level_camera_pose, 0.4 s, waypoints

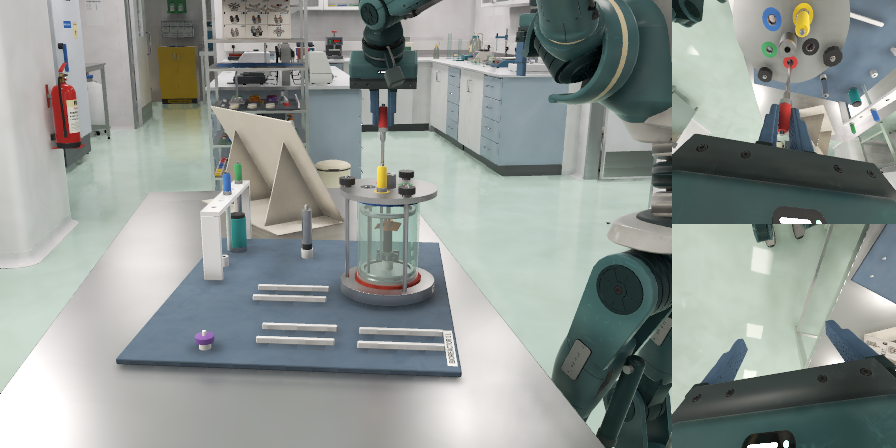R 464 96 1619, 0 100 0, -86 0 -51, 110. L 82 155 1230, 4 88 47, -100 0 9, 15. Base. Camera 474, 0 27 96, 100 0 0
R616524655500600500414500449110 L521539558504588547400500509015 B500500500

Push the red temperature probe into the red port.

L521554558504588546400500509000
